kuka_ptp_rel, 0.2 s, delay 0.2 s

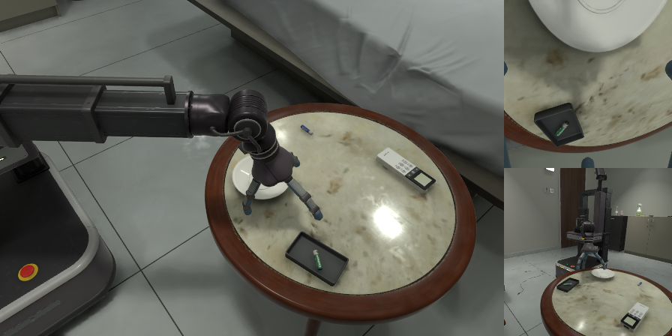R joints -48 134 134 0 -69 -13, 578 595 494, 24 26 -93, 43 84 34, 142, tips 0 -94 139, 79 46 140, -80 46 140. Torso joints 244. Camera 901 212 1151, -50 43 -75, 65 76 1

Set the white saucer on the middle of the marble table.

PTP_REL {A1 -2.36, A2 9.6, A3 9.6, A4 -0.13, A5 -7.71, A6 0.56}
SET_thumb({thumb_x 0.0, thumb_y -0.9, thumb_z -0.1})
SET_index({index_x 1.9, index_y 1.0, index_z -0.3})
SET_middle({middle_x -1.7, middle_y 1.0, middle_z -0.3})
